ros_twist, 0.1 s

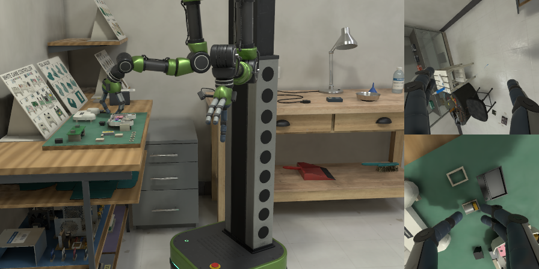R 418 -336 54, 0 -1 -100, -73 68 -1, 32, tips 0 -25 146, 12 24 147, -12 24 147. L 346 470 130, 43 40 -81, -60 -54 -59, 126, tips 0 75 145, 12 -74 147, -12 -74 147. Base. Camera 1059 1621 474, -48 -84 -26, -87 50 -1

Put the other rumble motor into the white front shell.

right_twist: {linear: {x: 0.000, y: 0.004, z: -0.011}, angular: {x: 0.04, y: -0.01, z: 0.04}}
right_gripper: {position: 0.032}
right_thumb: {thumb_x: 0.000, thumb_y: 0.000, thumb_z: 0.000}
right_index: {index_x: 0.000, index_y: 0.000, index_z: 0.000}
right_middle: {middle_x: 0.000, middle_y: 0.000, middle_z: 0.000}
left_twist: {linear: {x: 0.000, y: 0.000, z: 0.000}, angular: {x: 0.00, y: 0.00, z: 0.00}}
left_gripper: {position: 0.126}
left_thumb: {thumb_x: 0.000, thumb_y: 0.000, thumb_z: 0.000}
left_index: {index_x: 0.000, index_y: 0.000, index_z: 0.000}
left_middle: {middle_x: 0.000, middle_y: 0.000, middle_z: 0.000}
cmd_vel: {linear: {x: 0.000, y: 0.000}, angular: {z: 0.00}}
